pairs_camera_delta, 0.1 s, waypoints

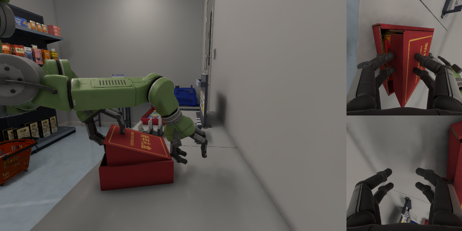R 67 126 622, 44 77 46, -90 36 25, 51, tips 18 -34 147, 18 33 146, -18 34 147, -18 -34 147. L -197 66 632, 57 76 30, 79 -61 3, 41, tips 18 28 145, 18 -29 146, -18 -29 146, -18 28 146. Base. Camera 1083, 1 -97 -23

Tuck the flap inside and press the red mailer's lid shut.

R: position x=+0 y=+0 z=+0 rotation rx=-0.1 ry=-0.2 rz=-0.4 grip=+2 thumb thumb_x=+0 thumb_y=+0 thumb_z=+0 index index_x=+0 index_y=+2 index_z=+0 middle middle_x=+0 middle_y=+0 middle_z=-1 ring ring_x=+0 ring_y=+0 ring_z=+0 | L: position x=-2 y=+6 z=+0 rotation rx=+0.0 ry=+0.4 rz=-1.1 grip=-15 thumb thumb_x=+0 thumb_y=-3 thumb_z=+0 index index_x=+0 index_y=+6 index_z=-1 middle middle_x=+0 middle_y=+6 middle_z=-1 ring ring_x=+0 ring_y=-6 ring_z=-1 | base forward=+0 left=+0 turn_left=+0.0
